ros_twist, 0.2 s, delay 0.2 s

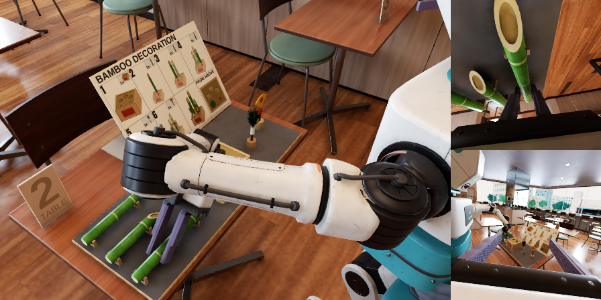R 326 -385 1084, 45 89 -7, 89 -45 -2, 128. L 381 429 736, -23 66 -72, -95 -29 4, 30. Base. Camera -74 598 1464, 58 -46 -67, -61 -79 0

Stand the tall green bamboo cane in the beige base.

right_twist: {linear: {x: 0.000, y: 0.000, z: 0.000}, angular: {x: 0.00, y: 0.00, z: 0.00}}
right_gripper: {position: 0.128}
left_twist: {linear: {x: 0.000, y: 0.000, z: 0.000}, angular: {x: 0.00, y: 0.00, z: 0.00}}
left_gripper: {position: 0.000}
cmd_vel: {linear: {x: 0.000, y: 0.000}, angular: {z: 0.00}}
